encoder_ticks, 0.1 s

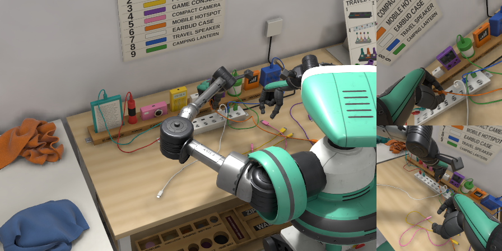R joints 85 49 -65 121 75 -74 62, 452 -33 169, -25 32 -92, 95 28 -16, 14, tips 15 26 124, 15 67 125, 6 44 74, -10 40 66, -21 39 59. L joints 102 34 -93 91 59 -68 63, 629 85 111, 0 -1 -100, -100 1 0, 0, tips 15 -36 124, 17 -55 125, 7 -45 62, -10 -43 56, -22 -42 51. Torso joints 200. Base. Camera -653 768 1324, 67 -31 -67, -41 -91 1
3010,2603,1306,3429,2906,1202,2757,14,15,26,124,15,67,125,6,44,74,-10,40,66,-21,39,59,3205,2436,989,3080,2718,1275,2764,0,15,-36,124,17,-55,125,7,-45,62,-10,-43,56,-22,-42,51,200,0,0,2048

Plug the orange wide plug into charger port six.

3044,2580,1277,3488,2805,1160,2774,14,15,26,124,15,67,125,6,43,74,-10,40,66,-22,40,59,3185,2411,984,3030,2703,1299,2751,0,16,-45,121,18,-46,122,7,-45,62,-10,-43,56,-21,-42,51,200,0,0,2048
